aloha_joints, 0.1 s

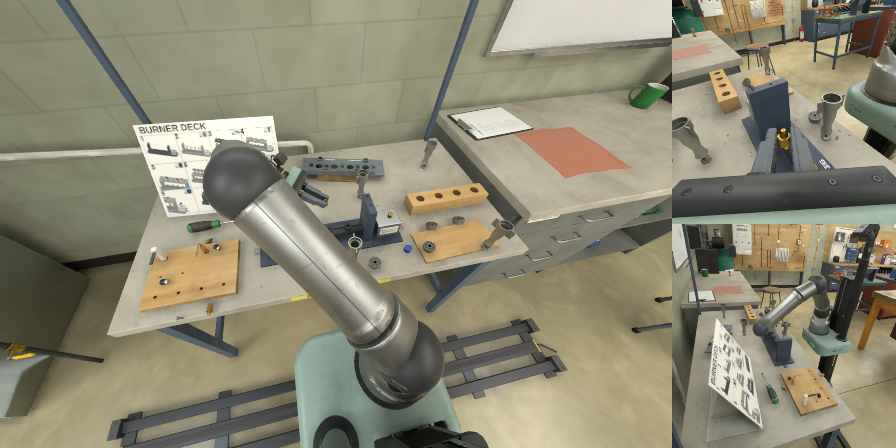R joints -48 46 -31 90 -24 102 -42, 456 78 150, -43 -83 -35, -89 46 0, 15. Torso joints 432. Base. Camera 5 135 636, 59 -12 -80, -20 -98 0
[-0.839, 0.806, -0.545, 1.563, -0.412, 1.780, -0.726, 0.14, 0.432, 0.000, 0.000, 0.000]

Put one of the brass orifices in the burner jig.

[-0.817, 0.894, -0.549, 1.596, -0.416, 1.762, -0.690, 0.00, 0.431, 0.000, 0.000, 0.000]
